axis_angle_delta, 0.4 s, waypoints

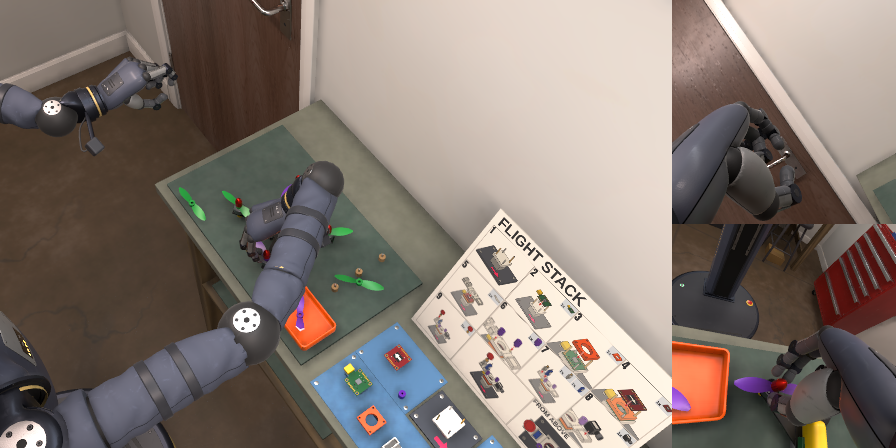R 573 -72 62, 0 -1 -100, -86 51 -1, 17, tips 15 31 125, 24 63 125, 7 63 125, -10 40 66, -22 39 59. L 599 271 209, 81 -10 -58, -58 7 -81, 10, tips 18 -29 106, 18 -65 108, 6 -44 74, -10 -40 66, -21 -39 60. Camera 176 -637 1246, 39 38 -84, 76 -64 6

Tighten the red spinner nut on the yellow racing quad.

right position: 0.0 -0.1 0.0; rotation: -0.76 -0.54 -0.38 0.2; gripper: 0.0; thumb: 0.0 0.8 0.0; index: 0.0 -0.8 0.0; middle: 0.0 -0.5 0.0; ring: 0.0 0.0 0.0; little: 0.0 0.1 0.0
left position: 0.0 0.0 0.0; gripper: 1.0; thumb: 0.0 0.1 0.0; index: 0.0 0.0 0.0; middle: 0.0 0.0 0.0; ring: 0.0 0.0 0.0; little: 0.1 0.0 0.0
